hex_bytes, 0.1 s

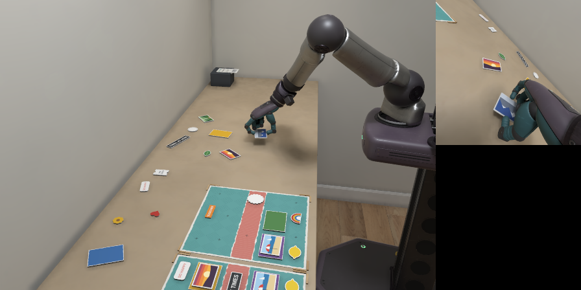R 152 625 1334, 0 100 1, -100 0 2, 26, tips 16 19 107, 16 75 108, 6 45 63, -10 43 56, -22 42 51. Base. Camera 1439, -1 45 90, 100 2 0

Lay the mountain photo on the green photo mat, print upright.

94586C7E780B8065EBE53800800800800800800800800800800800800800800800800800800
